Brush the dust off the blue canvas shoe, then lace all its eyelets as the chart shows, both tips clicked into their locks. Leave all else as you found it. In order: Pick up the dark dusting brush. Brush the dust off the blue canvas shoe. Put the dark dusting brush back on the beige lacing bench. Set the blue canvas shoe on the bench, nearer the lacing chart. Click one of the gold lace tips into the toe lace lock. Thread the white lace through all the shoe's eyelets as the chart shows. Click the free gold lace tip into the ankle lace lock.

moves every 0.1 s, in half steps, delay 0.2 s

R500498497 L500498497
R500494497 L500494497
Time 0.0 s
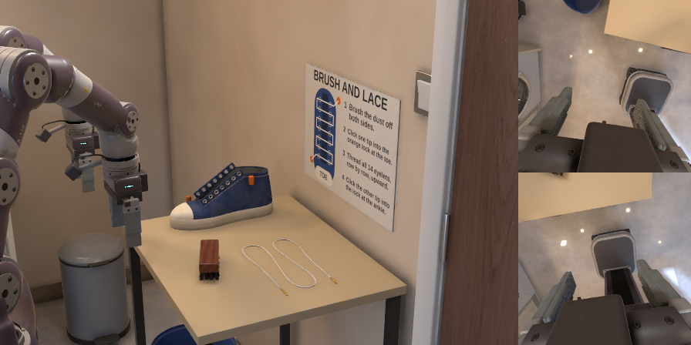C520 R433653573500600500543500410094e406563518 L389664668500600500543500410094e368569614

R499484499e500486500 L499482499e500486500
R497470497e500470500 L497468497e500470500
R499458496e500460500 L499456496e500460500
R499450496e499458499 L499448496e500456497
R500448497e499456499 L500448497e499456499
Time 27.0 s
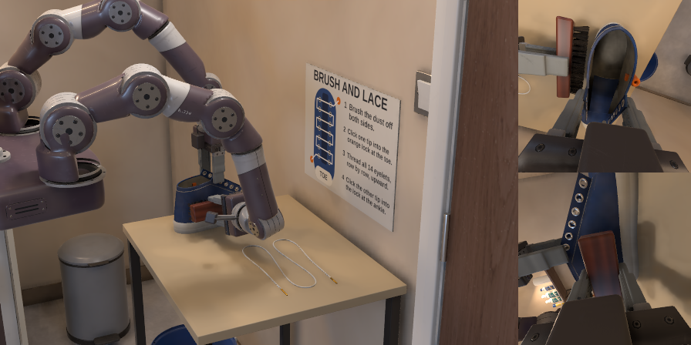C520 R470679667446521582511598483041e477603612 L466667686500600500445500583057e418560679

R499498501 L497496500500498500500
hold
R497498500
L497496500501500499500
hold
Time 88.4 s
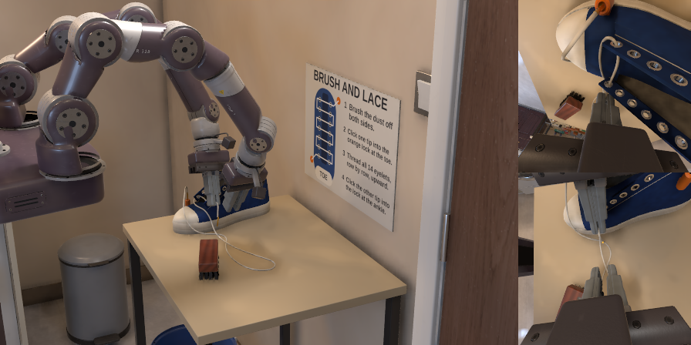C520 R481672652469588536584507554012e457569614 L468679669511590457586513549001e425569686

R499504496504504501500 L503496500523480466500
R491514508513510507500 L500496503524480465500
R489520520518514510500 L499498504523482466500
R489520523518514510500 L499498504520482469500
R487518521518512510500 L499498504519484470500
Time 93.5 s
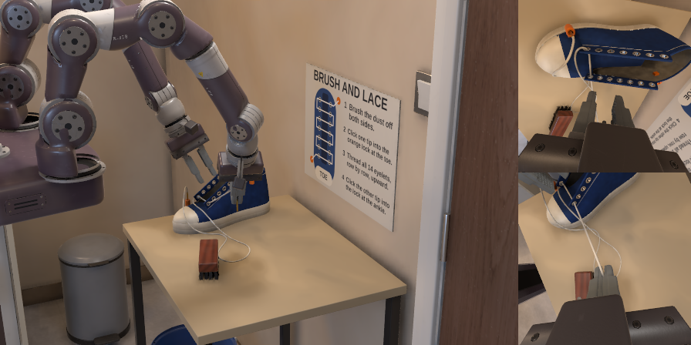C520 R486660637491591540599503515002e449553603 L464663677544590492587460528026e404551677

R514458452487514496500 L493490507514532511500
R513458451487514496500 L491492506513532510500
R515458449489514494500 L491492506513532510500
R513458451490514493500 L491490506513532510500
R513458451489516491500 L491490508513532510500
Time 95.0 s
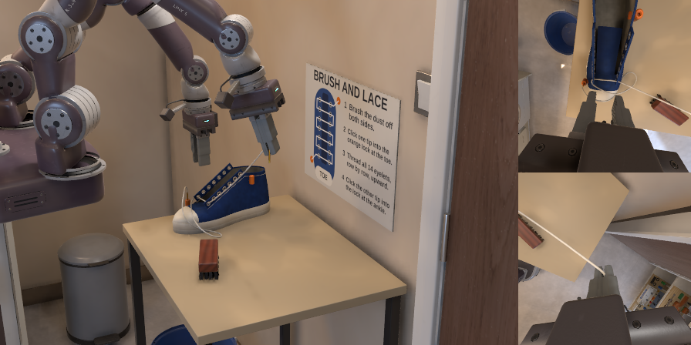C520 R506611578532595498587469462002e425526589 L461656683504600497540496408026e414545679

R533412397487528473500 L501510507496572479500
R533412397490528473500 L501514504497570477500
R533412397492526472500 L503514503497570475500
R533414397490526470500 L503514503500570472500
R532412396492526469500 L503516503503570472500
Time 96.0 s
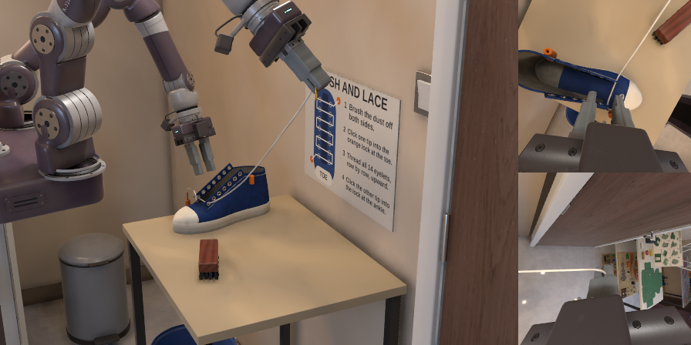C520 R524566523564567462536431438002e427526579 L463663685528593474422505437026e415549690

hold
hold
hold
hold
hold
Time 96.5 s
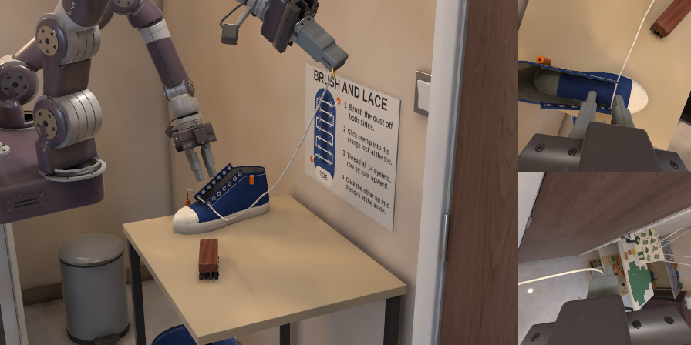C520 R528556511569557455521425437002e430527575 L463667685528592472418508443026e416552691

hold
hold
R496496501
hold
R493506513506504500500 L497504500
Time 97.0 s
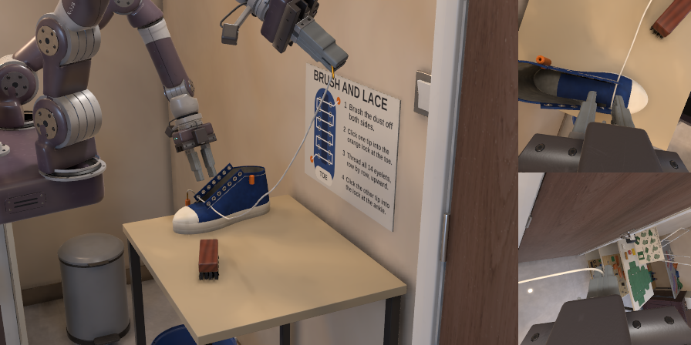C520 R528557511569557456521425437002e430527575 L463667685528592473418508443026e416552691

R481538552521510504500 L500518497
R468566590535514507500 L501530496
R462576607541516510500 L501534496
R461576609541518513500 L500528494
R461578606539520514500 L499514496
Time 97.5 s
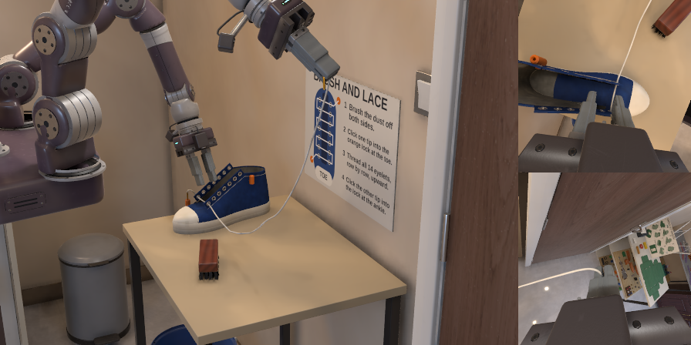C520 R525564521565564459518435426002e427526579 L464671684528592473418508443026e418555691

R462580604541520516500
R462578604541520516500
R462578607538522516500
R462576607537524517500
R461578609537524517500
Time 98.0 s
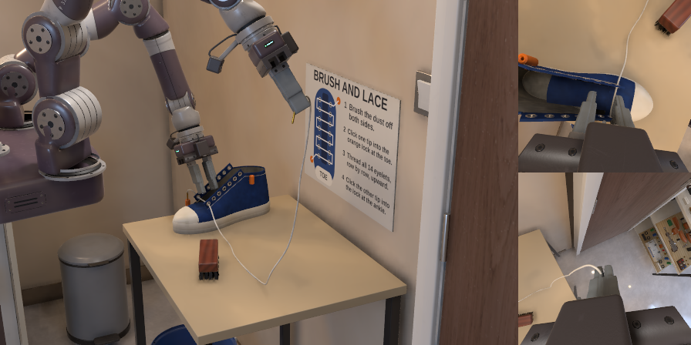C520 R516586549550583476508468406002e422525586 L464675683528592473418508443026e420558691

R462578607535524519500
R461578606534526520500
R461578606534526520500
R462578607532526521500
R462578607531526523500
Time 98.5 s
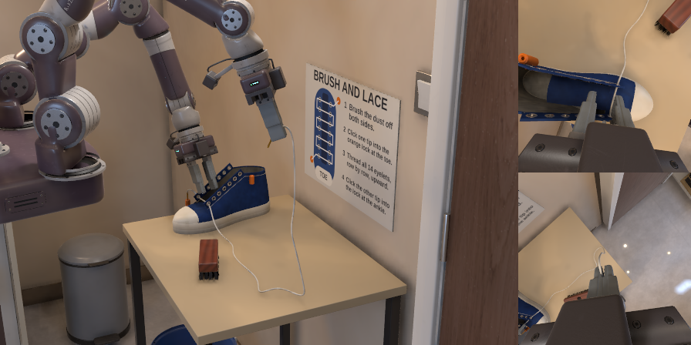C520 R507607578532594494487498401002e425526589 L464675684528592473418508443026e420558691

R464578606530526524500
R462578604528528526500
R464576606528528526500
R462576607527528527500
R462576604525526528500
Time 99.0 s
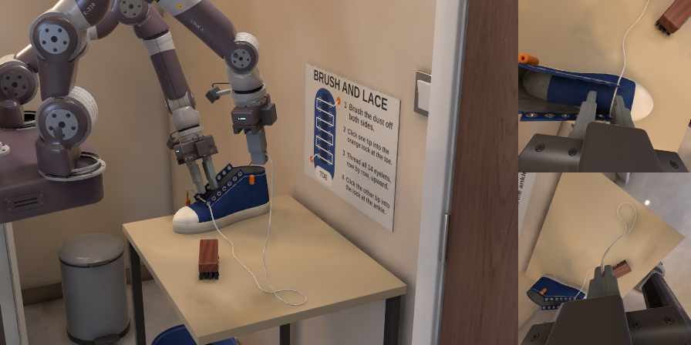C520 R498629606512598513461517410002e435531594 L464675684528592473418508443026e420558691

R462576604524526530500
R464576606524528530500
R464578606522528531500
R465576604520526531500
R465576604518526533500
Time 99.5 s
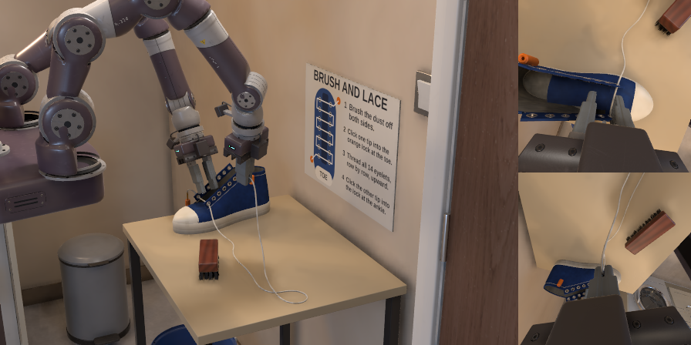C520 R489650635491594533435520427002e450543604 L464674684528592473418508443026e420558691

R465572599520524531500
R465560582525516528500
R467546566530508524500
R467536555535504521500
R470528544531502517500
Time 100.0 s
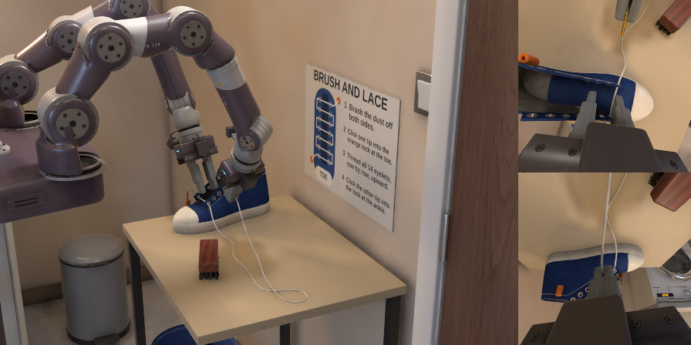C520 R480670661473581551417508444002e462564616 L464675684528592473418508443026e420558691

R484514524518502510500
hold
R499500501503500500500
hold
hold
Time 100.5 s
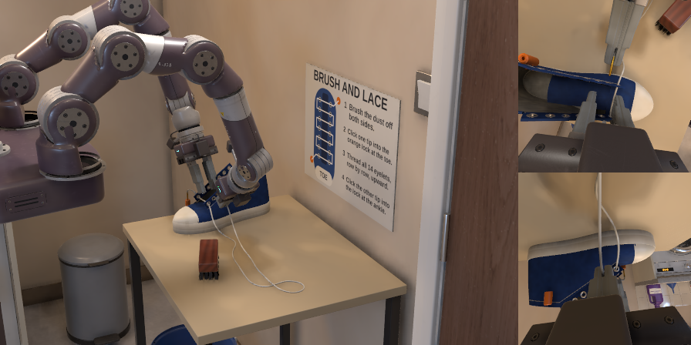C520 R475677670464566566416507447002e466577619 L464675684528592473418508443026e420558691

hold
hold
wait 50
R496508501501500499500
R493518504
R493516507501500499500
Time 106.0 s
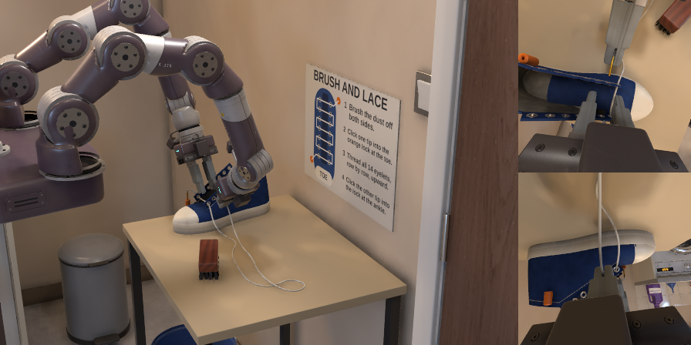C520 R475677670464565567416508447002e466577619 L464674684528592472418508443026e420558691

R494510508501500499500
R493504507
R491500508
R491498508
R490498510 L497500500
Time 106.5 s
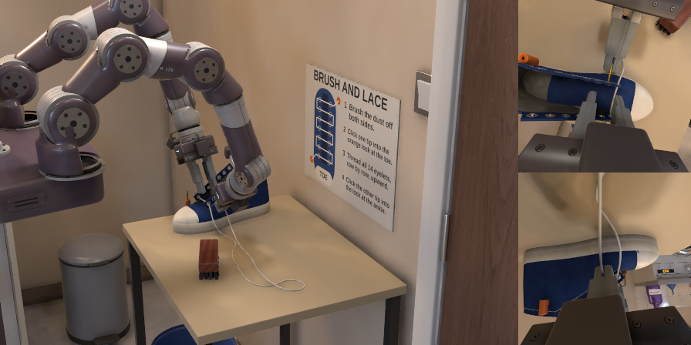C520 R473680672464565567416509447002e466580620 L464675684528592472418508443026e420558691

R489496511
R490496513
hold
hold
hold
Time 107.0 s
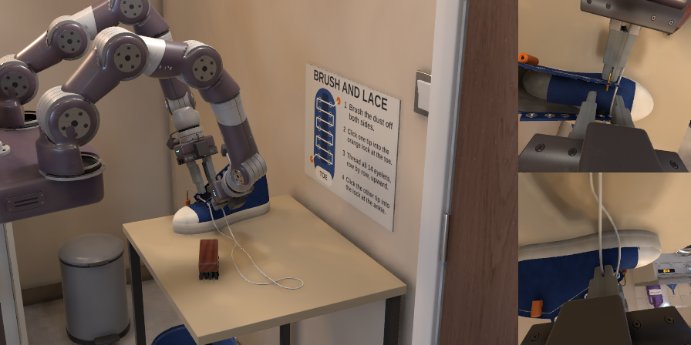C520 R471680675464565567416509447002e465580622 L464675684528592472418508443026e420558691

hold
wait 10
L501508493497504497483
L506518489496508496500
L506520489496508496500
L504516490
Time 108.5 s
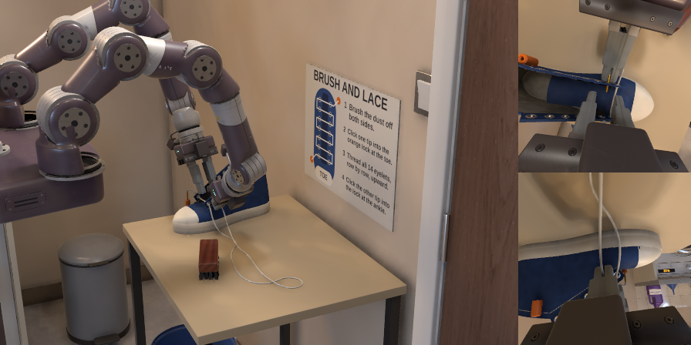C520 R471680675464565567416509447002e465580622 L464675683529591471418508444018e421559691

hold
L499500499
hold
hold
L497498500500500500492
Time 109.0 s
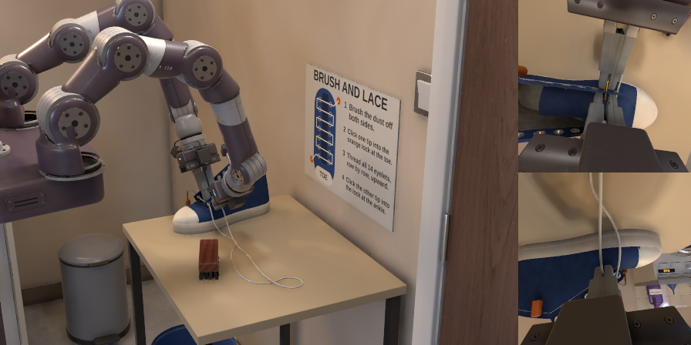C520 R471680675464565567416509447002e465580622 L466679681529590469416509446008e423563691

hold
hold
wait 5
R497498500500500500510
hold
hold
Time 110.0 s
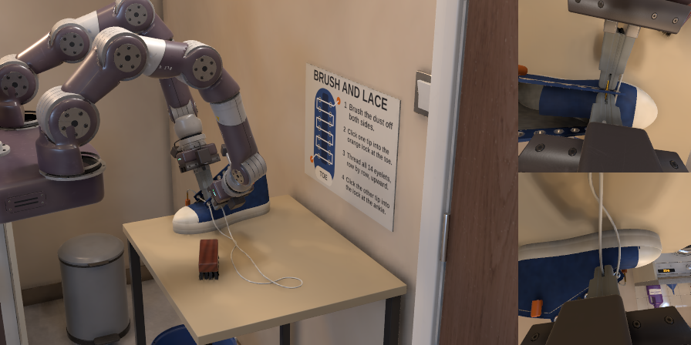C520 R471680675464565567416509447002e465580622 L466679681529590469416509446002e423563691

hold
R499496499 L496498501504500501500
R503490494 L491496506515500510500
R503482492 L487492510527500519500
R501478493496498501500 L489490511531498520500
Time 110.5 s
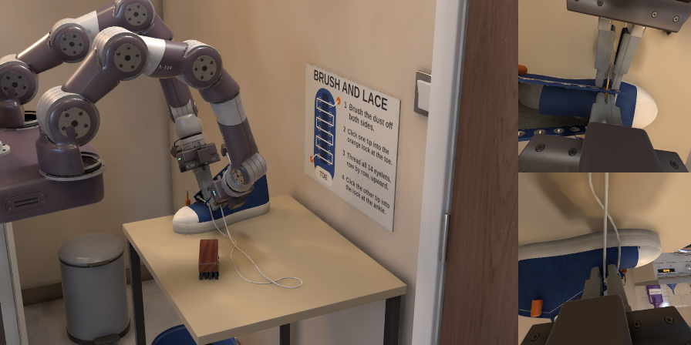C520 R471680675464565567416509447012e465580622 L465679682528592471416509447002e423562691

R499476496489496503500 L490490510530498519500
R497474500487496504500 L491490508527498516500
R497472503487496504500 L493490507524500513500
R496472501487496504500 L493490507523500514500
R496474501489496506500 L494488508521500513500
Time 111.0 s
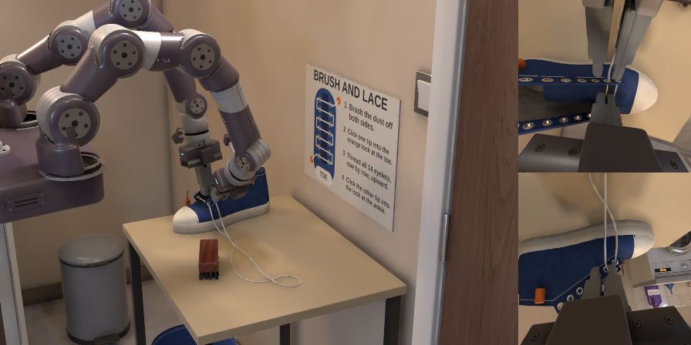C520 R472674674461569562417503444012e464574622 L463677684512599495415508448002e423559682

R494480503 L496486507514500509500
R493488504497498500500 L497486503
R494490506 L496486501
R493490507496500499500 L496486501497500497500
R493494507483500491500 L496490499483500489500
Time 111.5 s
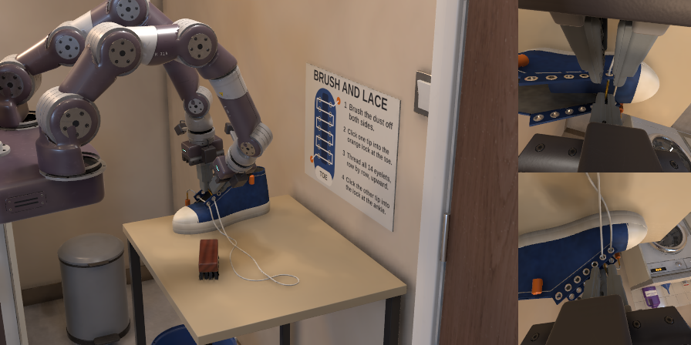C520 R471669675458572556418497442012e462569624 L463674686504600507414507449002e423558677

R493496507468500484500 L497494497470500481500
R493496507461500480500 L499494501465500479500
R493496507461500480500 L499494504465500479500
R493498507461500480500 L500494503465500476500
R493498507459500478500 L500494500463500474500
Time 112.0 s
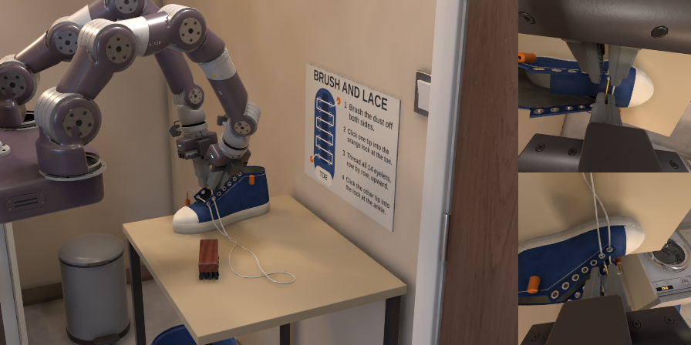C520 R470668677467587537418493444012e456562629 L462672686517598487415508447002e420555684

R494498506470500484500 L501492501473500481500
R497498503486500491500 L501494501487500490500
hold
hold
hold
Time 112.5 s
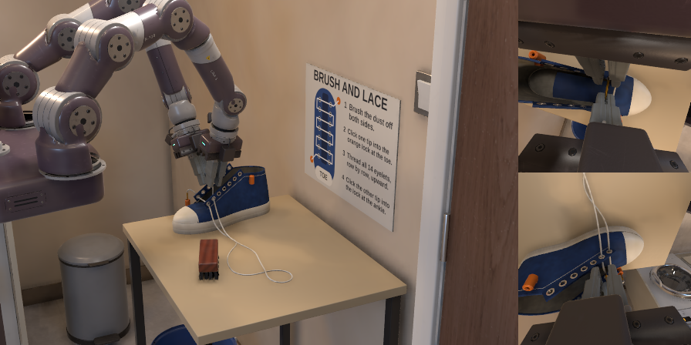C520 R469668678479597514416490446012e449558638 L462671686531589466417508446002e418556695

hold
hold
R496506501
R496514501500498500500
hold
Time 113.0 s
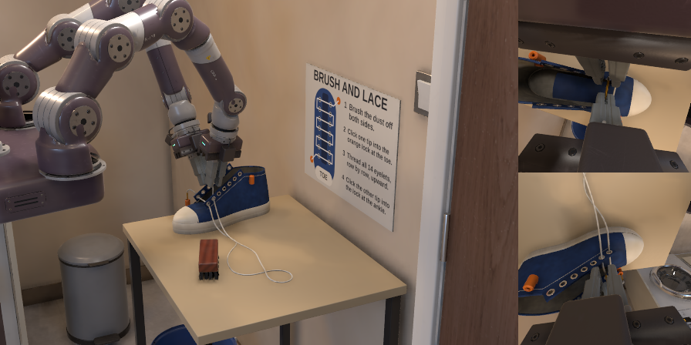C520 R469668678479597514416490446012e449558638 L462671686531589466417508446002e418556695

R496502499
hold
R499498499501500499488
R499498499
R499500499500500500500
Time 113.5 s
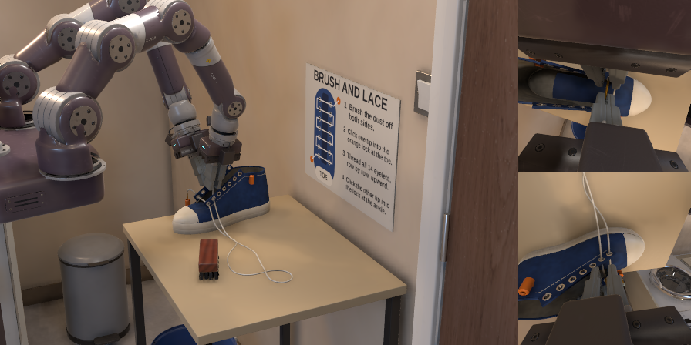C520 R468670678479597514417490445012e449560639 L462671686531589466417508446002e418556695

hold
hold
R499498499 L499498499
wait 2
L499498499500500500510
L499498499500500500508
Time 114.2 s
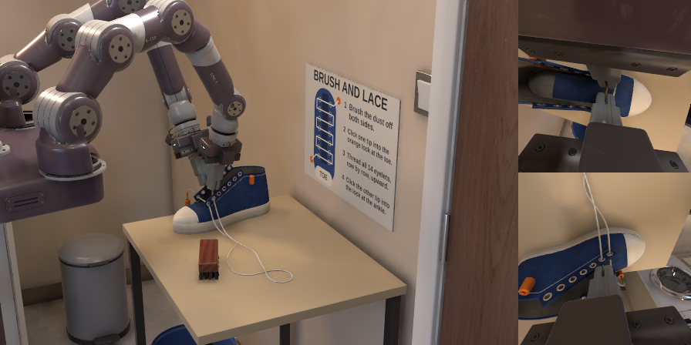C520 R468670678479597514417490445002e449560638 L463671686531589466417508446002e418556695

hold
hold
L494494506
L489486514
R496500501497500497500 L481488524492500497516
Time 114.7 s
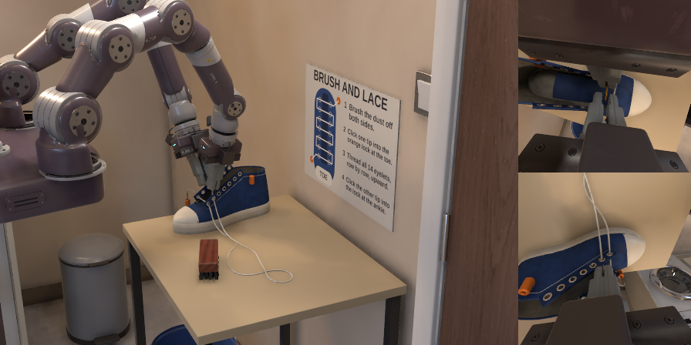C520 R468670678479597514417490445002e449560638 L462671686531589466417508446010e418556695

R494502506490500493500 L474500534476500493500
R493502510485500490500 L473512535468500490500
R493502510483500489500 L477520528472500491500
R491504508483500489500 L486524517482500496500
R493504507483502489500 L493528507
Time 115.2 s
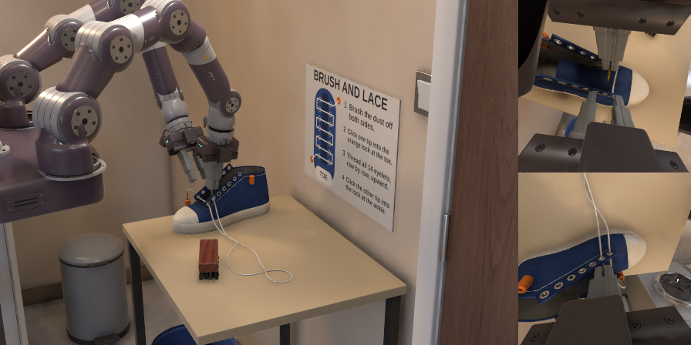C520 R468670680484599506416490446002e448560641 L457671693535580452417503444026e415559706

R496502504487502490500 L497524500
L497510497500500500500
hold
L500498497
hold
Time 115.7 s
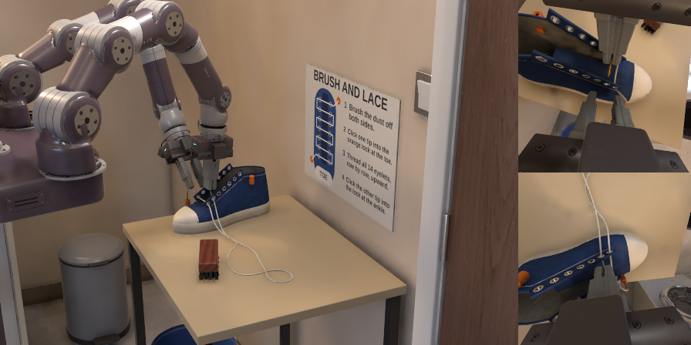C520 R466672682492600496415491448002e444562646 L456676695536577447417501445026e415567712

R499502499
R499512499499500499500 L499498499
R497516497
R496516499499500499500
R497512500
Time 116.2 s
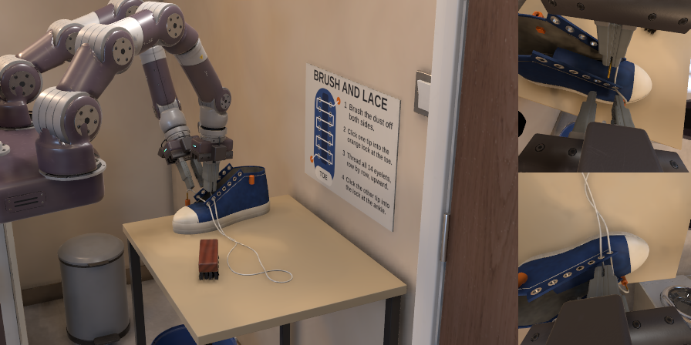C520 R466673682492600495415491448002e444563647 L456676695536577447417501444026e415567712

R499506499
R499502499503500503500
R497502500507500504500
R496504501508500506500
R494504503508500506500
